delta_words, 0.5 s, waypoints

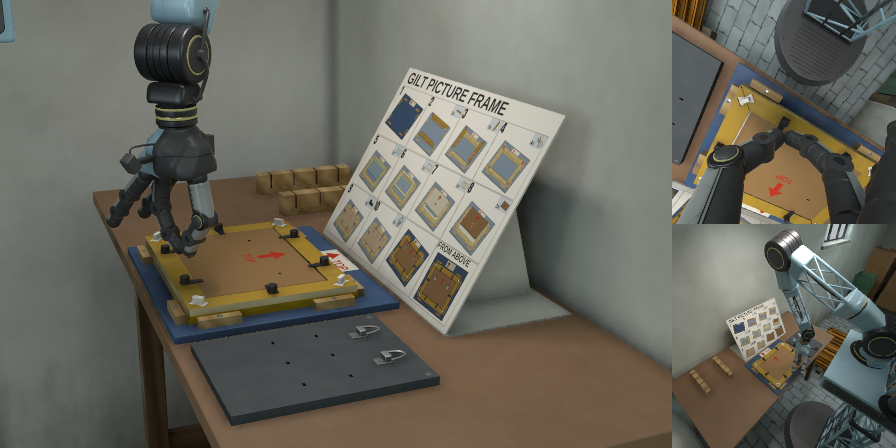R -227 443 1265, 0 100 0, -77 0 64, 0, tips 0 -11 175, 30 126 155, 0 10 177, -30 127 155. Base. Camera 538, 0 31 95, 100 0 0

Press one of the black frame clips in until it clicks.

R left 1 down 39 away 1 cw 1 open 1t500501500i500500500m500496499r500500500 B500500500
